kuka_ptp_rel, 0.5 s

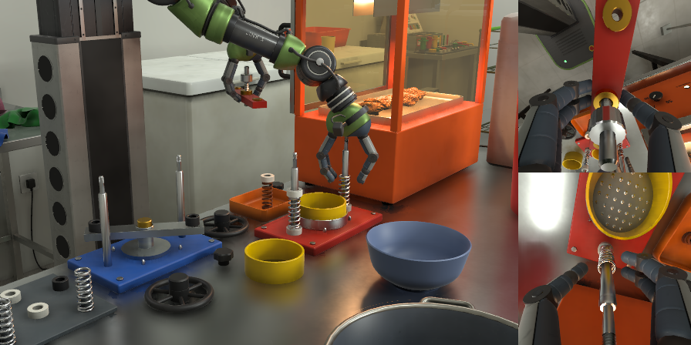R joints -38 35 32 -20 -29 -151, 572 144 96, 0 0 -100, -92 -40 0, 44, tips 0 -31 146, 12 30 147, -12 29 147. L joints -31 -44 133 -40 -90 -88, 210 229 213, 0 0 -100, 49 87 0, 29, tips 0 25 145, 12 -21 145, -12 -21 146. Torso joints 837. Base. Camera 1282 -932 488, -63 72 -29, 75 66 0

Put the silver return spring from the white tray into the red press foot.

R: PTP_REL {A1 0.38, A2 -6.44, A3 26.03, A4 6.69, A5 -19.10, A6 -7.56}
R: GRIP(43.8)
L: PTP_REL {A1 0.27, A2 0.04, A3 -0.04, A4 0.02, A5 0.16, A6 -0.21}
L: GRIP(14.4)
